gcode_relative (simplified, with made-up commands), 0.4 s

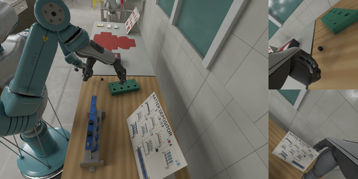R 553 -250 542, 0 0 -100, 100 0 0, 96, tips 15 -12 123, 21 106 124, 4 106 125. L 372 377 45, 0 0 -100, -86 -52 0, 14, tips 16 -31 124, 24 -61 125, 6 -59 125. Base. Camera 584 -625 856, 14 71 -69, 99 -10 11

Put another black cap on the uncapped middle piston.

T2 G91 G1 X54.9 Y-39.2 Z15.9 A0.0 B0.0 C-0.6 S0.1
